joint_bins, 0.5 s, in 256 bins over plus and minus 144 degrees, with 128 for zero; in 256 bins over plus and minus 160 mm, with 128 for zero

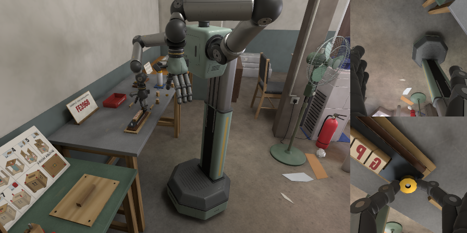R joints 79 56 -110 122 -67 -21 -124, 373 -261 65, 0 0 -100, 11 -99 0, 21, tips 0 -21 144, 23 98 133, 0 18 146, -23 95 135. L joints 162 55 -144 119 -84 35 -132, 419 361 431, 1 0 -100, 0 -100 0, 126, tips 0 76 145, 23 -74 147, 0 -74 147, -23 -74 147. Torso joints 864. Base. Camera 766 1040 757, -39 -77 -50, -89 45 0

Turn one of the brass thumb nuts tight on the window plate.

125 128 131 128 126 127 182 12 128 126 129 128 119 133 128 131 131 128 123 132 128 128 128 128 128 128 128 255 128 128 128 128 128 128 128 128 128 128 128 128 128 128 128 128
